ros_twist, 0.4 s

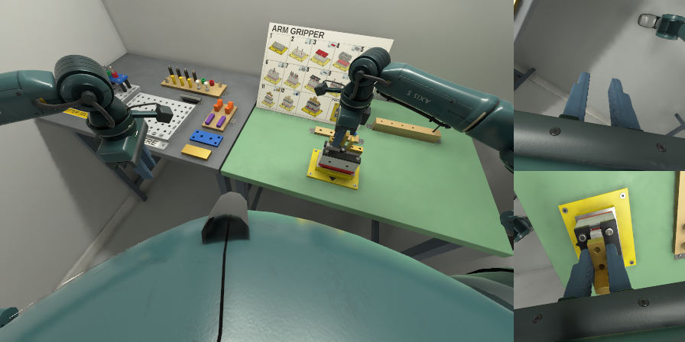R 486 -282 131, 0 -1 -100, 90 -43 0, 18. L 399 211 182, 0 0 -100, -100 -1 0, 24. Base. Head -6 55. Camera 101 -8 558, 57 -6 -82, -11 -99 0

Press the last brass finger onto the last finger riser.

right_twist: {linear: {x: 0.001, y: 0.001, z: -0.025}, angular: {x: 0.00, y: 0.00, z: 0.00}}
right_gripper: {position: 0.000}
left_twist: {linear: {x: 0.000, y: 0.000, z: 0.000}, angular: {x: 0.00, y: 0.00, z: 0.00}}
left_gripper: {position: 0.024}
cmd_vel: {linear: {x: 0.000, y: 0.000}, angular: {z: 0.000}}
head: {pan: 0.00, tilt: 0.00}
